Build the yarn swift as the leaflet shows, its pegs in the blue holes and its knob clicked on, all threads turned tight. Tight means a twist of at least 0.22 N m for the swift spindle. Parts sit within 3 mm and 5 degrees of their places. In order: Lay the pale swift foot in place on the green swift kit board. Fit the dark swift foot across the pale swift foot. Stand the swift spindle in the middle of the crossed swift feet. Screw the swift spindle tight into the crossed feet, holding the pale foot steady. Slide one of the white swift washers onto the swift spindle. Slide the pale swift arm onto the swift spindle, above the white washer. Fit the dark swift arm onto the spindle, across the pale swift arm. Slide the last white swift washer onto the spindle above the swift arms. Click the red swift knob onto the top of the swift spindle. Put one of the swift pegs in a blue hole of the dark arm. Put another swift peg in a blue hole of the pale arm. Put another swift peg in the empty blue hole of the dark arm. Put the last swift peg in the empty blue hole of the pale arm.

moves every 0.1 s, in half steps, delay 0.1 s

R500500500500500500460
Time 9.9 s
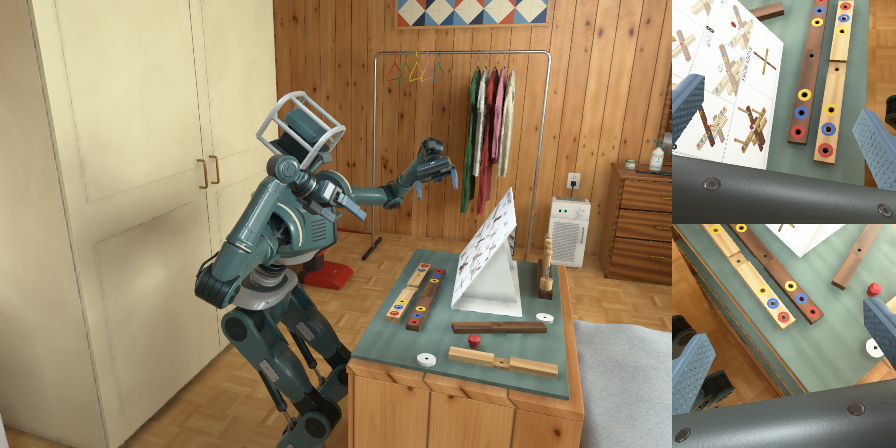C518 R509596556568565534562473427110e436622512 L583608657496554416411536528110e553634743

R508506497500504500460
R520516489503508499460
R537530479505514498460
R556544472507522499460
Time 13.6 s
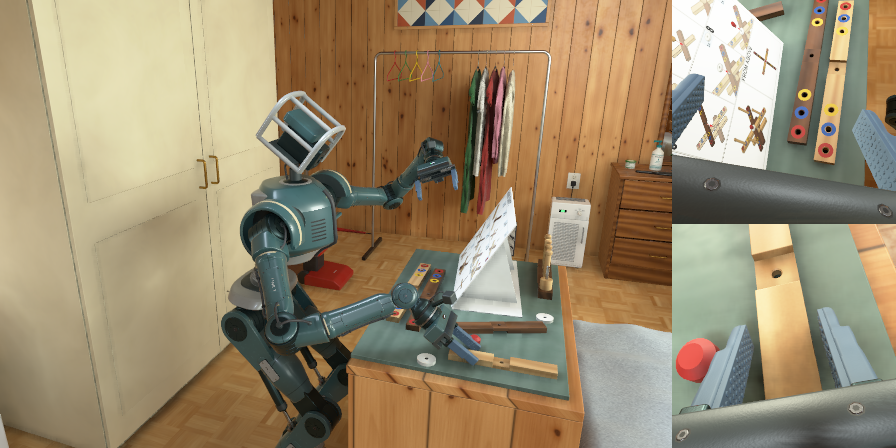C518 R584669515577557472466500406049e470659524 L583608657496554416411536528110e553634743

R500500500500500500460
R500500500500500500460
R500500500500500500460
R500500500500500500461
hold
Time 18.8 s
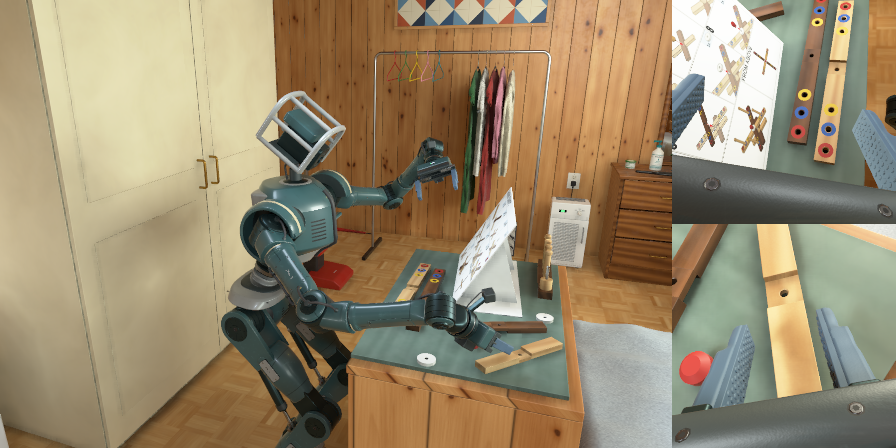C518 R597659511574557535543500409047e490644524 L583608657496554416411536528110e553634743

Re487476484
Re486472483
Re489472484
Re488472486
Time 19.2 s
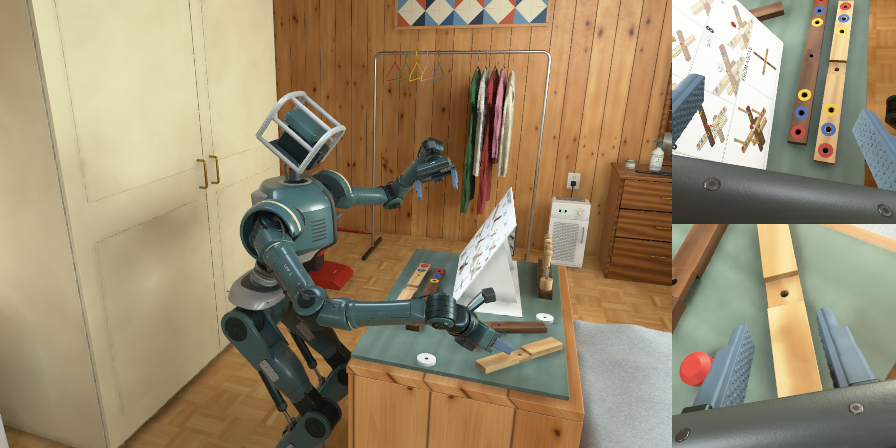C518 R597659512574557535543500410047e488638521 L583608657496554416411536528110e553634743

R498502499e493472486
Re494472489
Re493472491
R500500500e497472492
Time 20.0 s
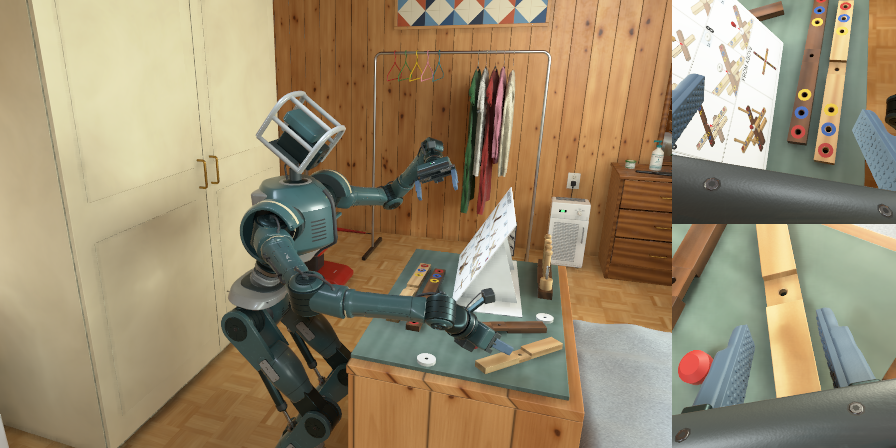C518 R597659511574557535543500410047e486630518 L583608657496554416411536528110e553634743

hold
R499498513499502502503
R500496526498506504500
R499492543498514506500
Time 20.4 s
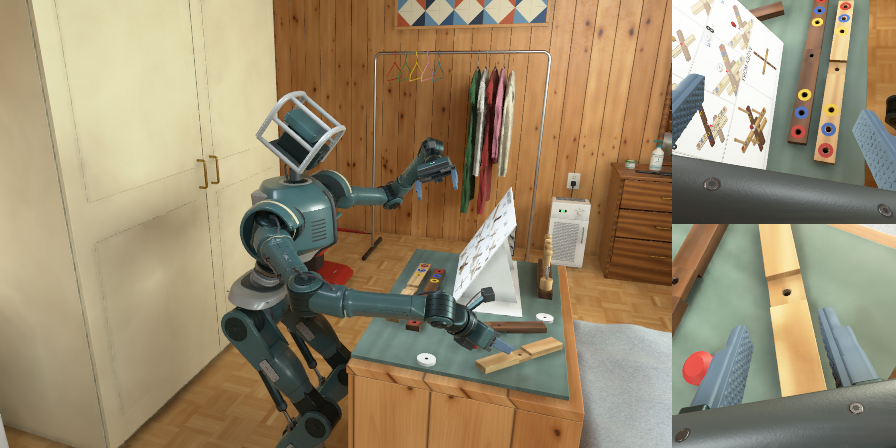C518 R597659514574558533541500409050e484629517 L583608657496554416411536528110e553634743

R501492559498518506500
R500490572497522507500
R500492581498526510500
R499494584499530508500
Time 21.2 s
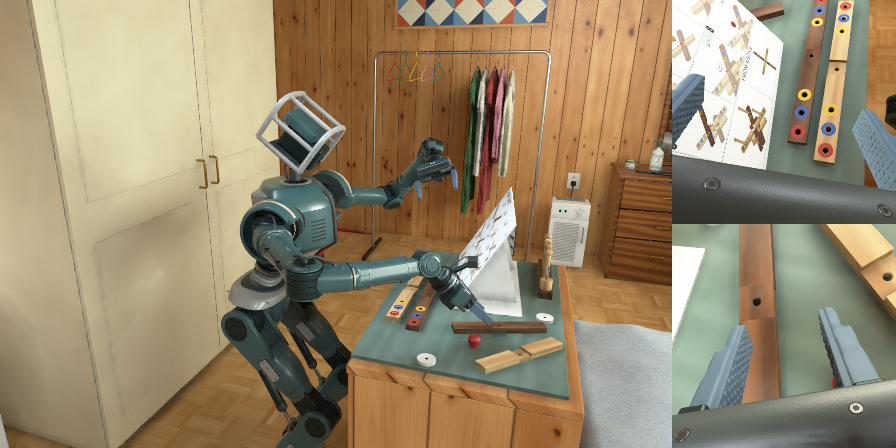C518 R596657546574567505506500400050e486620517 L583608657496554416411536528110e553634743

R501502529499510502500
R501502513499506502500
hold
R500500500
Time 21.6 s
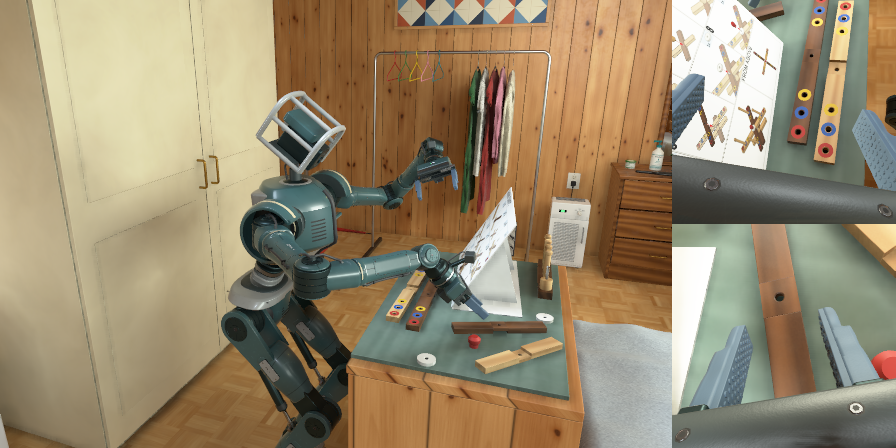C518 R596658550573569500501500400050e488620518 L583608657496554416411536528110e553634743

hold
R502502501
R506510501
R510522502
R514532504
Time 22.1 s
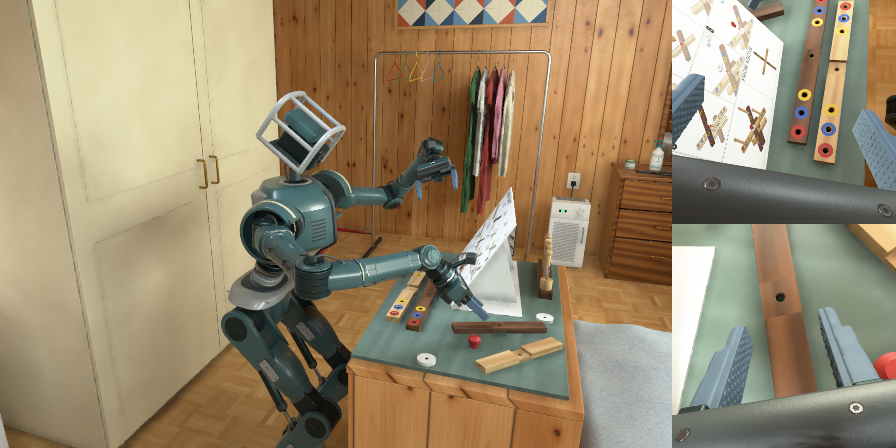C518 R597660550573569501501500400050e489621518 L583608657496554416411536528110e553634743

R515536504
R512532503e510510507
R504524502e504502502
R502520501
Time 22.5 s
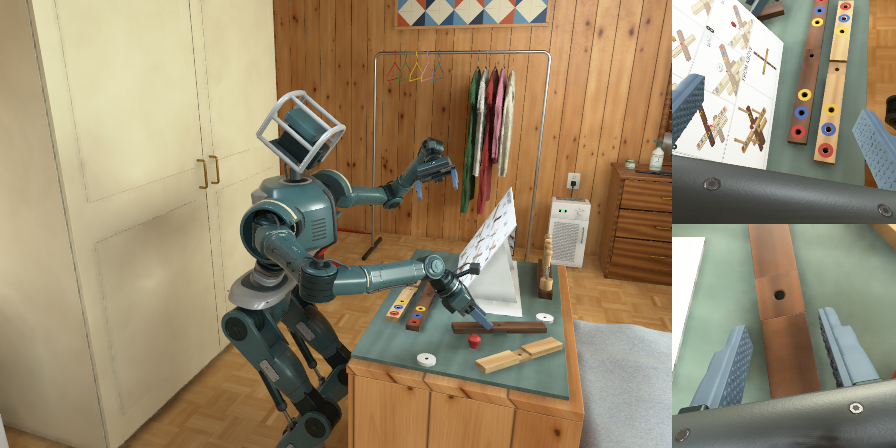C518 R600668551573569501501500400050e492623520 L583609658496554416411536528110e553634743

R500518500
R500508500
hold
hold
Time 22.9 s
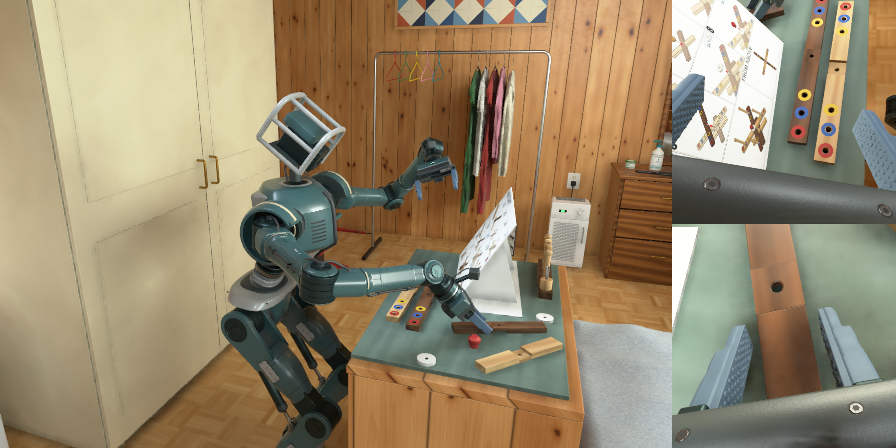C518 R600669551573569501501500400050e492624520 L583608657496554416411536528110e553634742

R500502500500500500460
R500500500500500500460
R500500500500500500460
R500500500500500500462
hold
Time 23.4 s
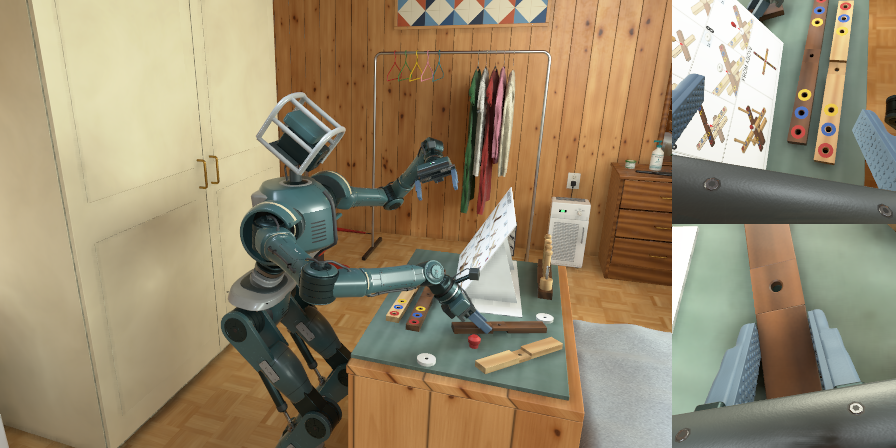C518 R600669551573569501501500400035e492624520 L583608657496554416411536528110e553634742

hold
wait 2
R500484500
R500468500500502500500
R501458498500504500500
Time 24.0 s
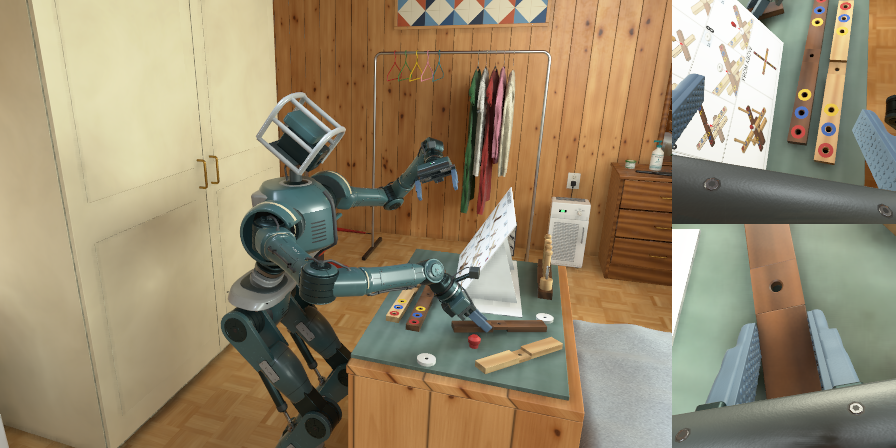C518 R600665551573569500500500400035e492623520 L583608657496554416411536528110e553634742

R501462494500508500500
R501468487500516500500
R501474483499524497500
R501480477498530499500
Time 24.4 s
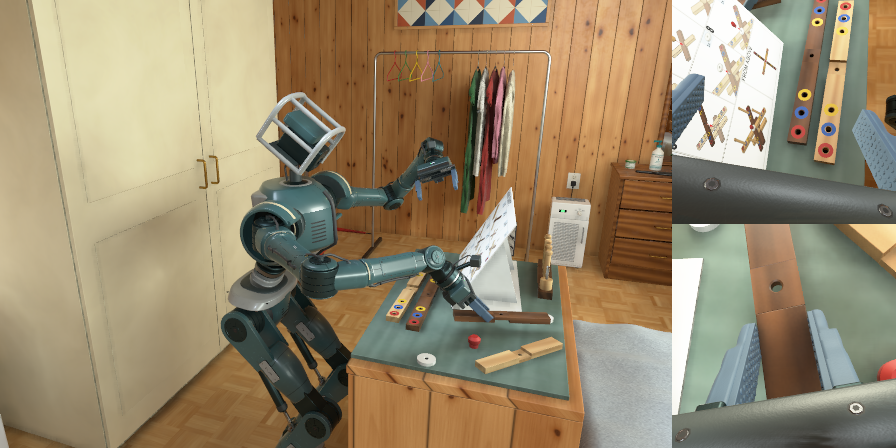C518 R600659549572569492489500401035e493620520 L583608657496554416411536528110e553634742

R504482471500534500500
R507482468500536500500
R507486468500538500500
R508486466500538500500
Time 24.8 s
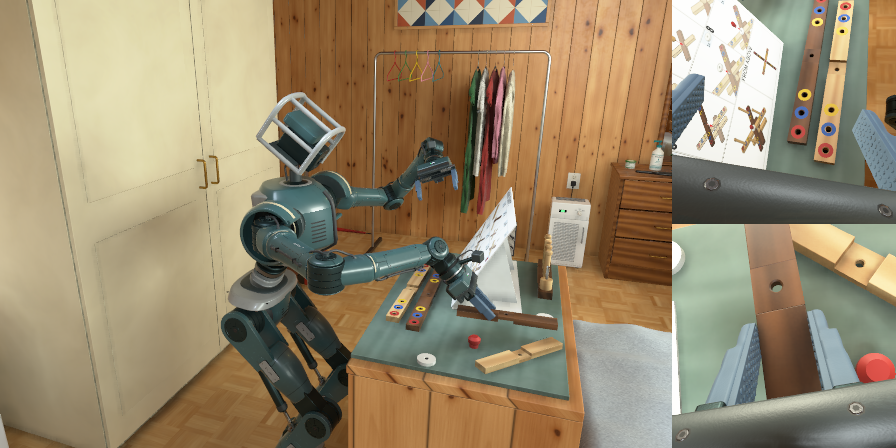C518 R601656542567569473463500407035e497619523 L583608657496554416411536528110e553634742

R507488464498536499500
R507488464498534499500e525488517
R508488462500536500500e526488520
R509488458498536499500e529492523
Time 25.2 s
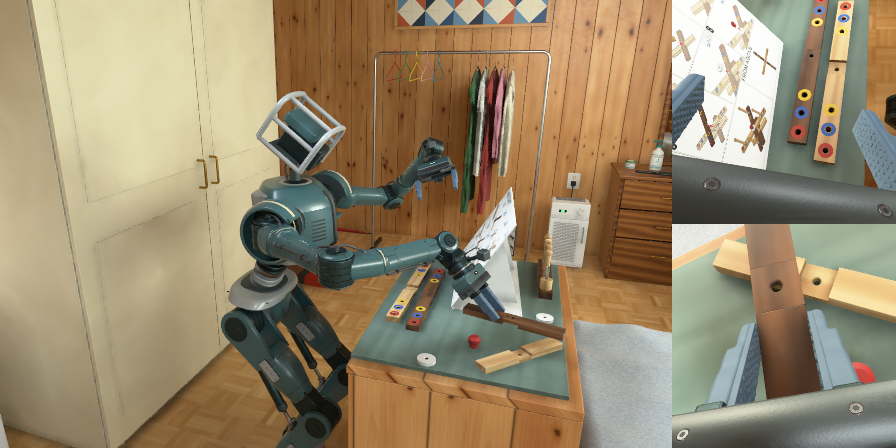C518 R603653534557569456439500421035e503616527 L583608657496554416411536528110e553633743

R511490459498536499500e530494526
R511492464498536499500e534492532 Le503504497
R511496474498536499500
R513504486498532499500
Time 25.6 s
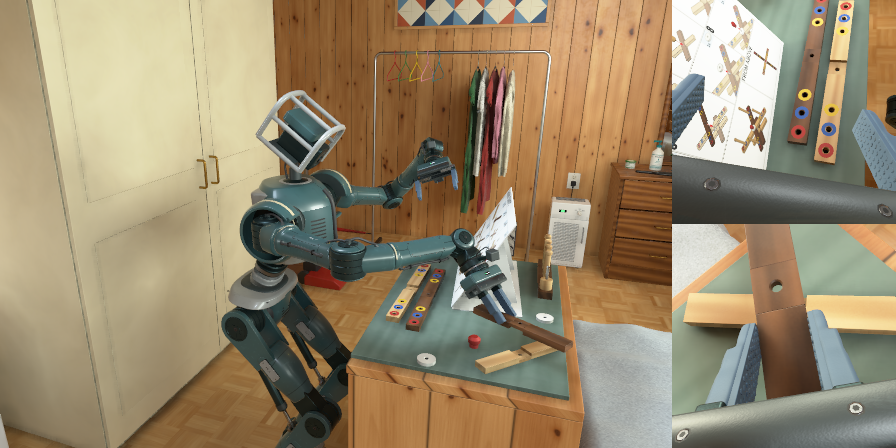C518 R606652526540569440417499444035e511615535 L583608657496554416411536528110e553634743

R512510497499528497500
R508524501499522497500
R506534502500514500500
R503536499500506500500
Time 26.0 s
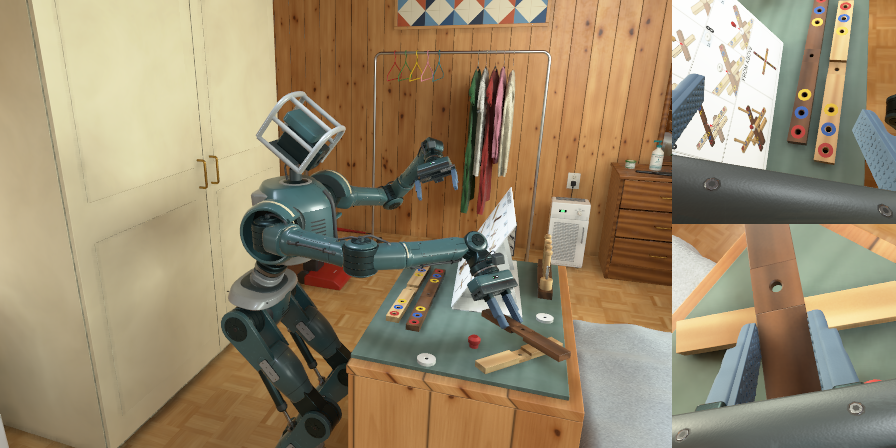C518 R607657526532569435410499456035e517618542 L583608657496554416411536528110e553634743

R500532500500502500500
R500518500
hold
R500500500
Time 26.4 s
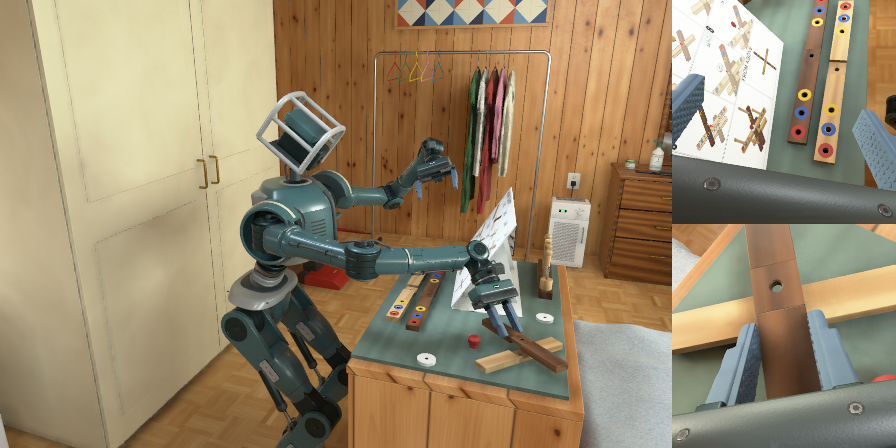C518 R607662526531569435410499457035e518620543 L583608657496554416411536528110e553634743

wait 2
R500502500500500504500
R500506500503500508500
R500508500506500511500
R500510500506498511500
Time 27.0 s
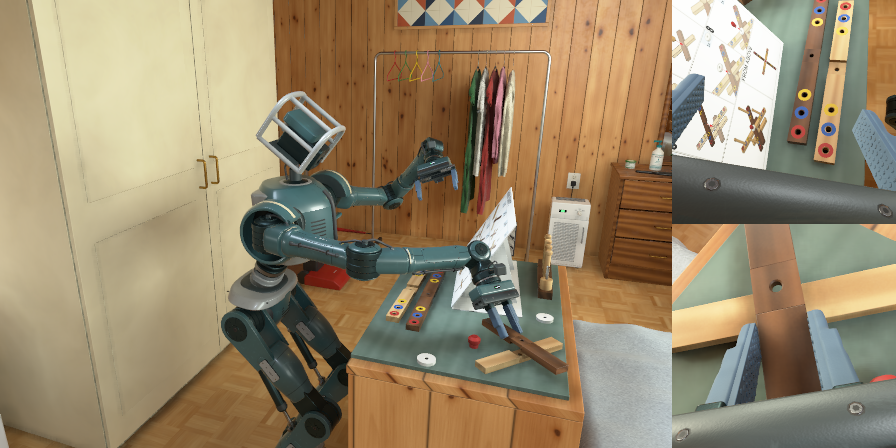C518 R607663525527572436410495456035e519620545 L583608657496554416411536528110e553634743

R500508500506498511500
R500506500504500511500
hold
hold
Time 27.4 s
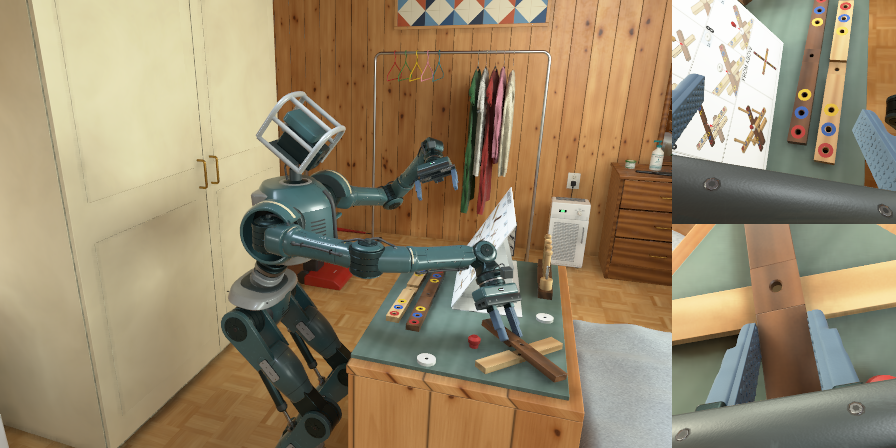C518 R608664525522576439411490456035e521620548 L583608657496554416411536528110e553634743

hold
R500502500
R501504498
R501506498
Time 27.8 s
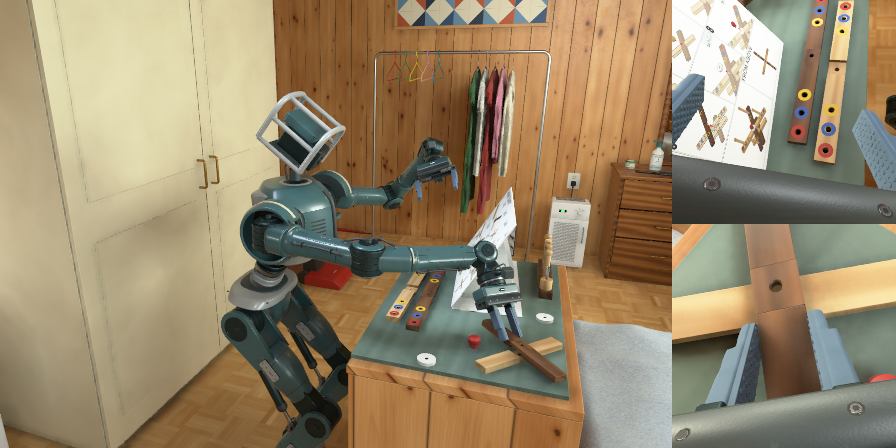C518 R608665525522576439411491456035e521620548 L583608657496554416411536528110e553634743

R500506500
R499504502
R498502504
R498502504
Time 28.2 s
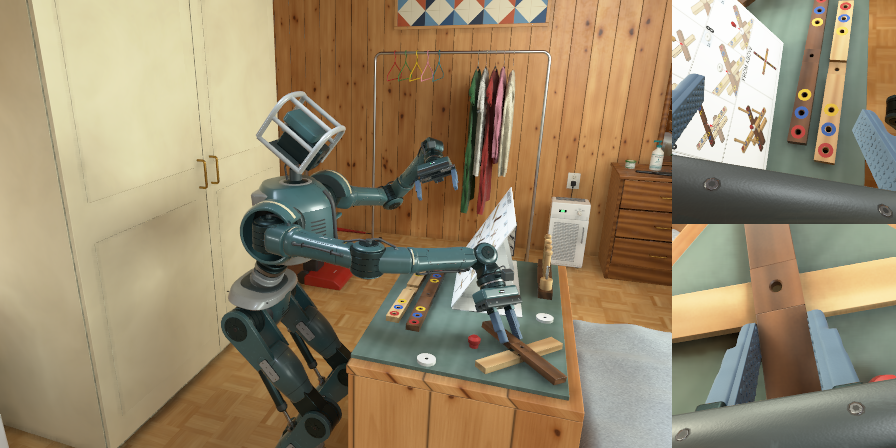C518 R607666526522576439411491456035e521621548 L583608657496554416411536528110e553634743

R498502504
R498500504498500499500
R499500502496500498500
R500504500491502496500
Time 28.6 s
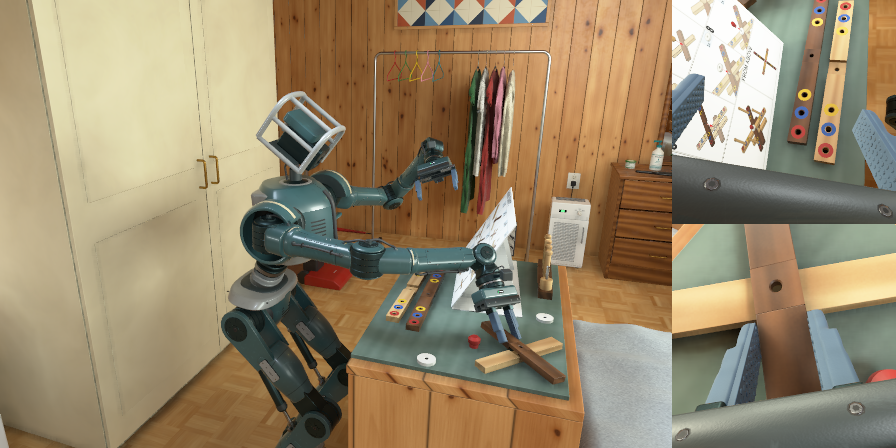C518 R607666526523575438411491456035e521621547 L583608657496554416411536528110e553634743

R500508500487500494500
R499510502489500495500
R500512500494500498500
R502512501
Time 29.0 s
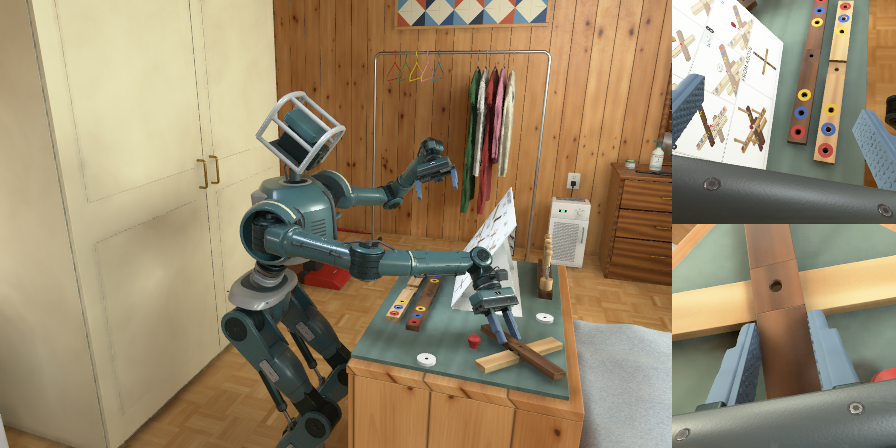C518 R607667526525568431410490457035e521622547 L583608658496554416411536528110e553634743

R504512502
R506512502
R506512502503498497500
R503514503504498495500
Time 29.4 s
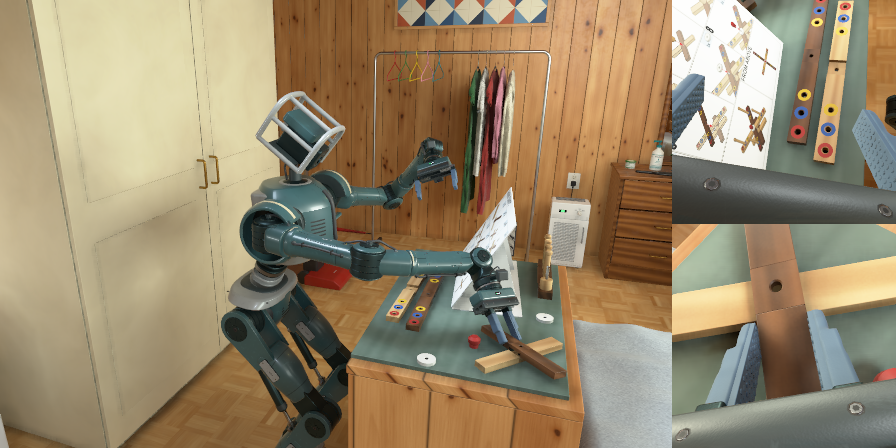C518 R608668527526568431410490457035e521623548 L583608658496554416411536528110e553634743

R500508500505500493500
R500508500506500492500
R498510499506500492500
R498514499504500495500
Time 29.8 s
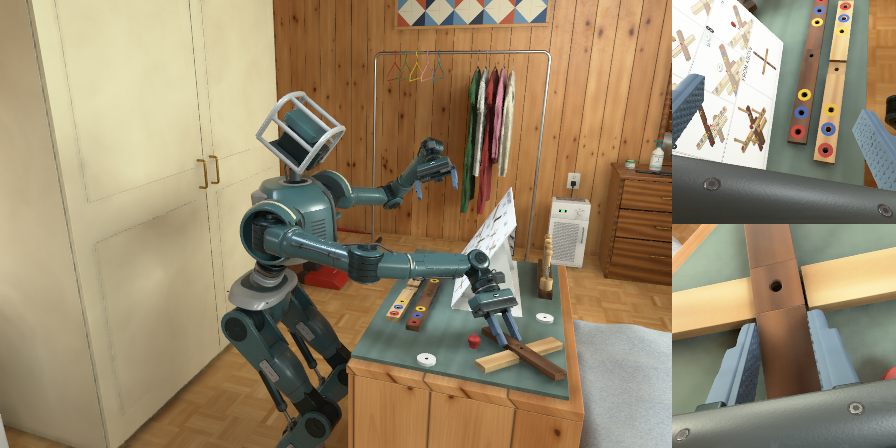C518 R608668527531568434410499457035e519623545 L583608658496554416411536528110e553634743

R498516499
hold
R498516499503500503500
hold
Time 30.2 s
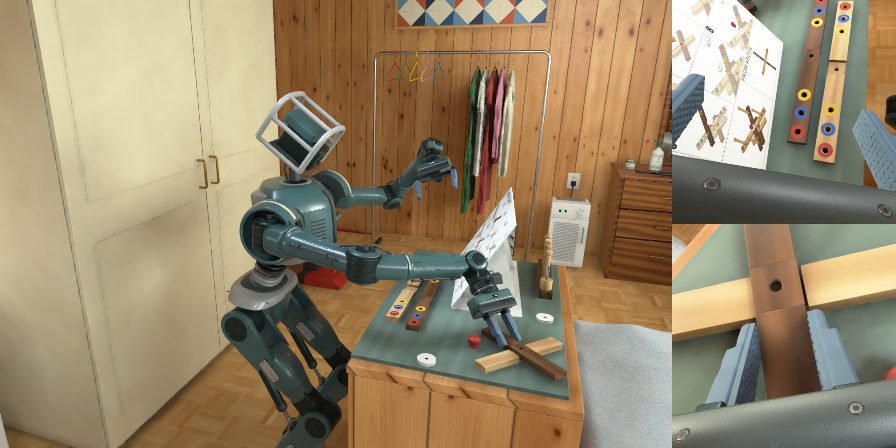C518 R608669527532568434410500457035e518624544 L583608658496554416411536528110e553634743

hold
R499504497
R499492497
R499478497
R500466500
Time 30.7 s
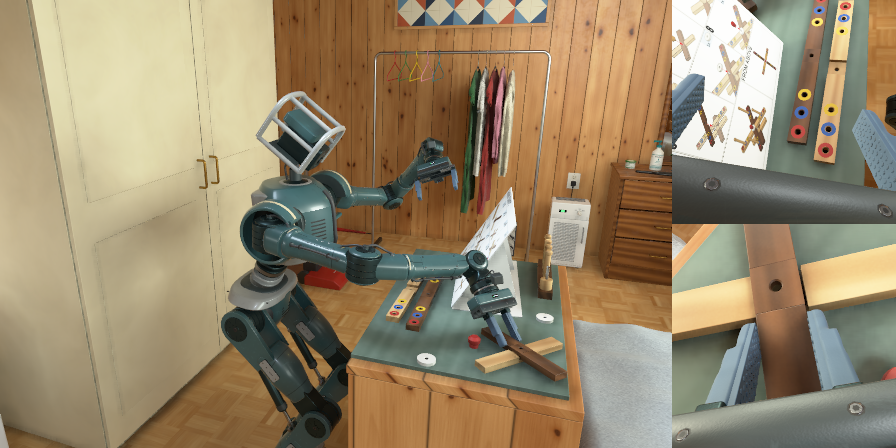C518 R608668526531569435410499457035e518622544 L583608657496554416411536528110e553634743

R499468497
R498476495
R498488495
hold
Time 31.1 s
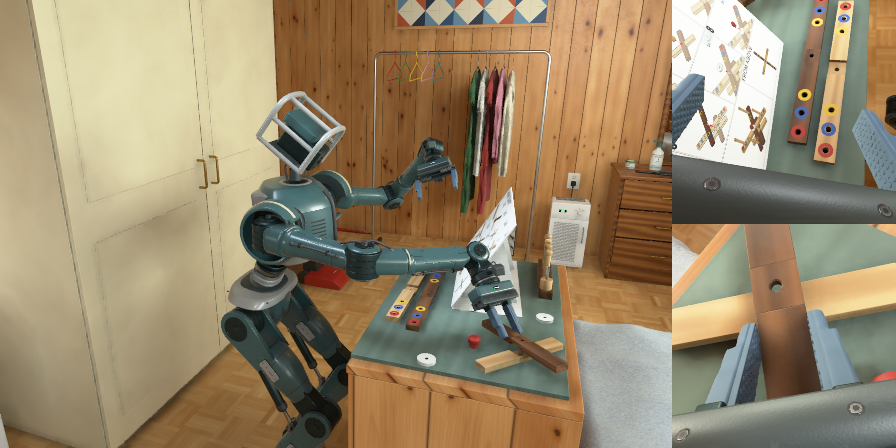C518 R607662526531569435410499457035e518620543 L583608657496554416411536528110e553634743

hold
hold
R500502500501500503500
R500504500504500506500
R502506501505500509500
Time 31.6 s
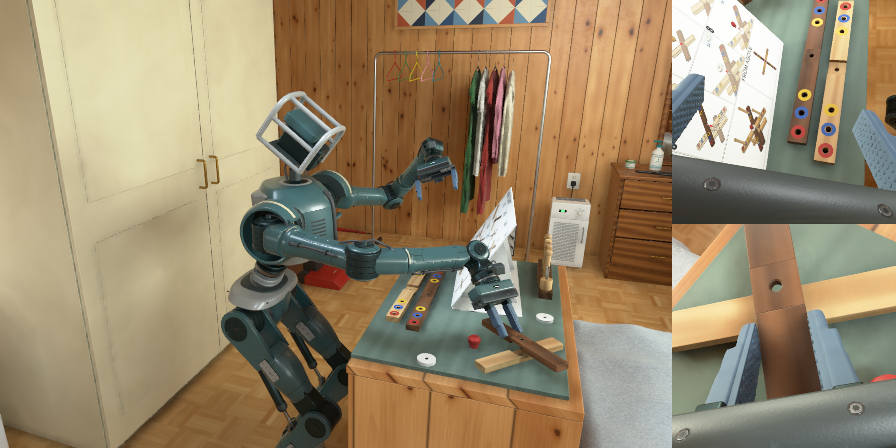C518 R607662526530570435410498457035e518620544 L583608657496554416411536528110e553634743

R502506501507500509500
R502506501507502509500
R501506498507502509500
R502506501505500509500
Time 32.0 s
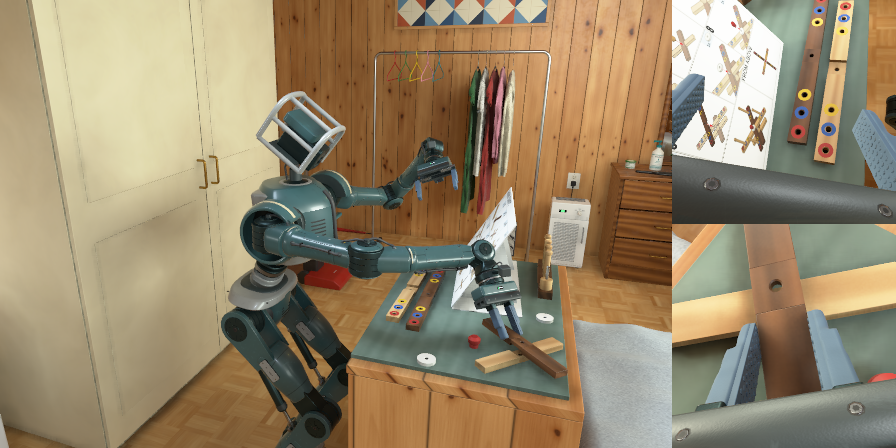C518 R608664525524575439410494457035e521620548 L583608657496554416411536528110e553634743

R500504500503500508500
R500502500
hold
hold
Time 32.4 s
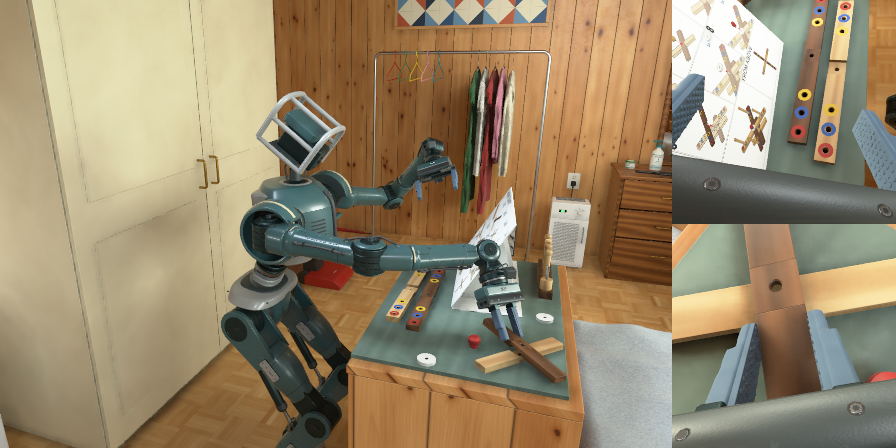C518 R608664525520578440410490457035e522620550 L583608657496554416411536528110e553634743

R500504500
R500506500
R500506500
R500506500
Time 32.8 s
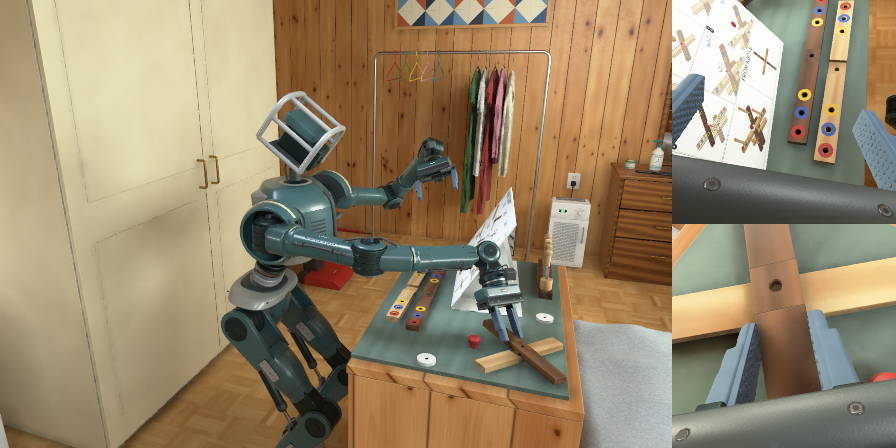C518 R608666525520578440410491457035e522620550 L583608657496554416411536528110e553634743

R499504502
R499502502
R498502504
R498502504
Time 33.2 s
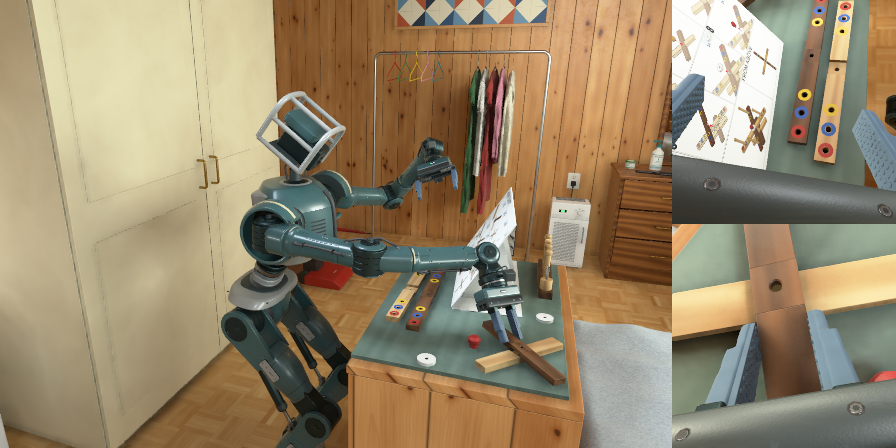C518 R608666526521577440410491457035e522621549 L583608657496554416411536528110e553634743

R498502504
R497502501498502499500
R497506501493500497500
R499508502487500494500
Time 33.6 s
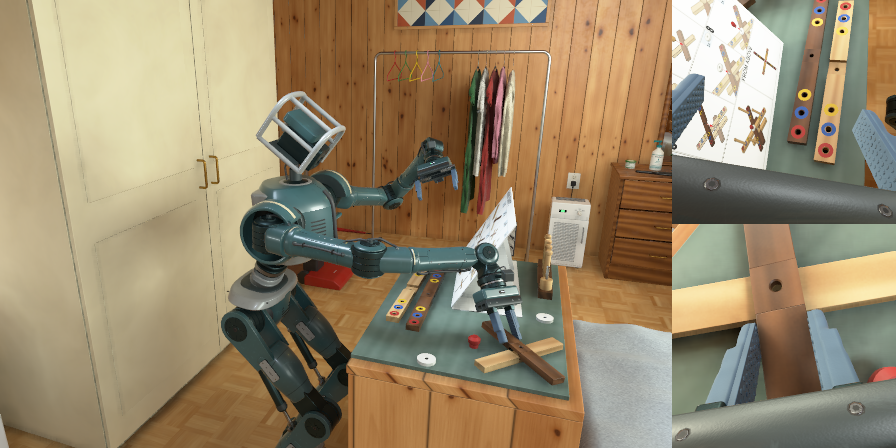C518 R607667526521576438410490457035e521621549 L583608657496554416411536528110e553634743

R500508500489500495500
R502506501493500497500
R502504501
R503502503
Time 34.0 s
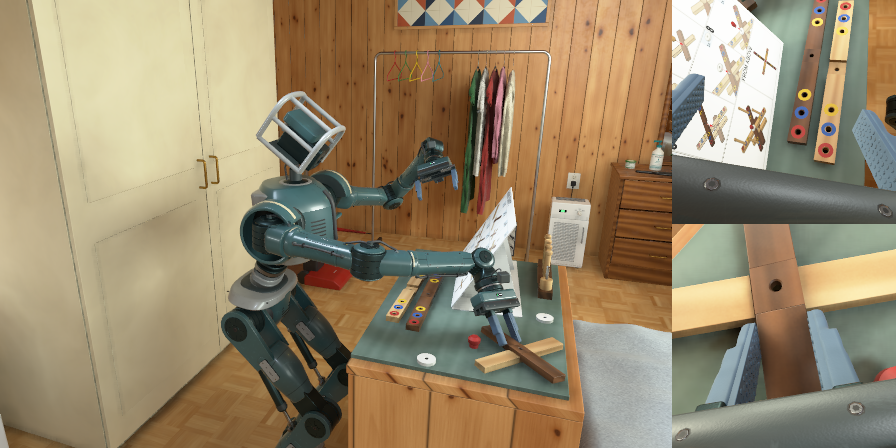C518 R607669526523571434410490458035e521623549 L583608657496554416411536528110e553634743

R504502502
R504502502501500498500
R504502502502500496500
R502502501502500494500
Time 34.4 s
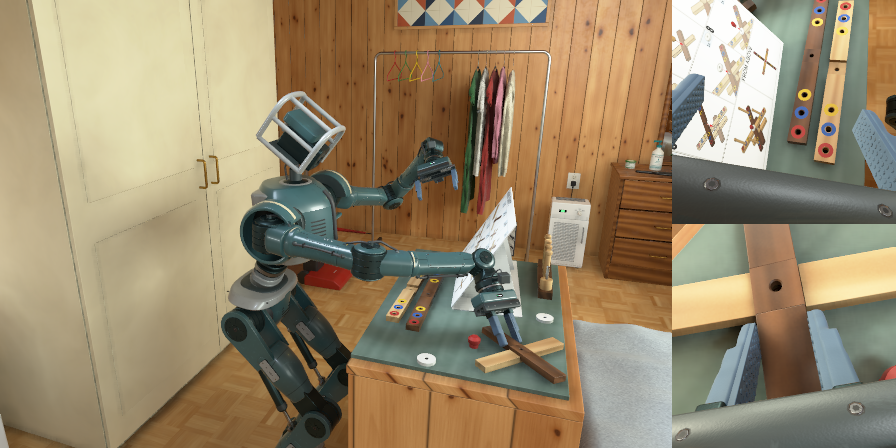C518 R608669527524571434410492458035e522623549 L583608657496554416411536528110e553634743

R498504499504500491500
R498504499504500491500
R498506499503500493500
R500508500
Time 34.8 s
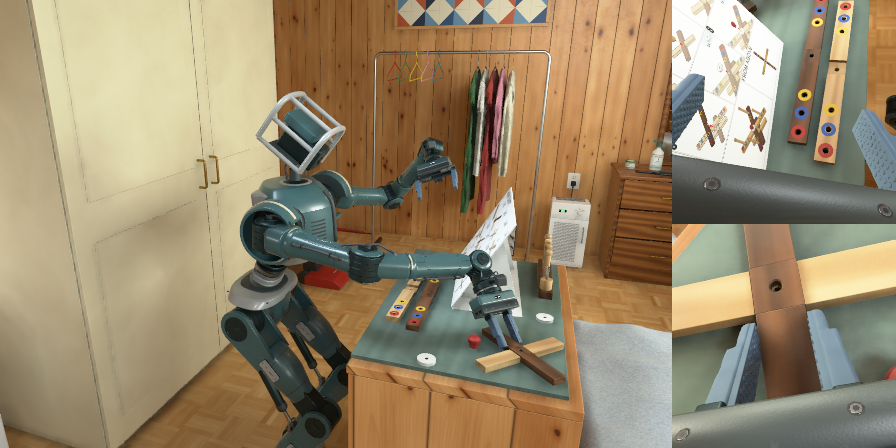C518 R608670527529571436409499458035e519624546 L583608657496554416411536528110e553634743

hold
hold
R500504500502500501512
hold
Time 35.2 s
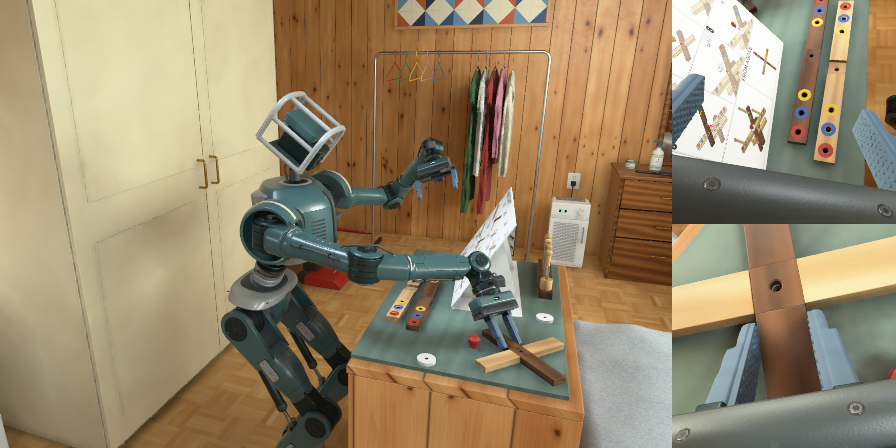C518 R608671527529571436409499458038e519624546 L583608657496554416411536528110e553634743

hold
hold
hold
hold
R499482502 L487494505500500500460
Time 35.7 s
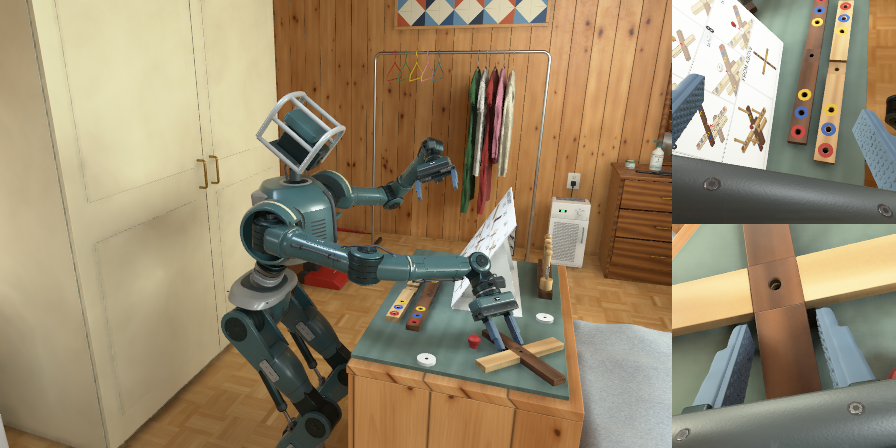C518 R608671527529572436409499458047e519624546 L583608658496554416411536528110e553634743

R496464505 L471488512500500500460
R487452505498496499500 L451482518500500500460
R473452502498492499500 L433476524500500500460
R451456497499484497500 L420470529500500500460
